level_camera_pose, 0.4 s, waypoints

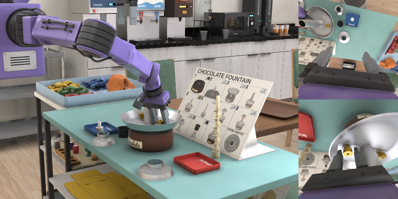R 42 419 1460, 21 91 36, -86 0 51, 36. L -93 75 1747, 0 100 0, -53 0 85, 94. Base. Camera 537, 0 23 97, 100 0 0
R511605615521591536414500551036 L477519687500600500447500585094 B500500500

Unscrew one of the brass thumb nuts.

R511605615523591536415501553017
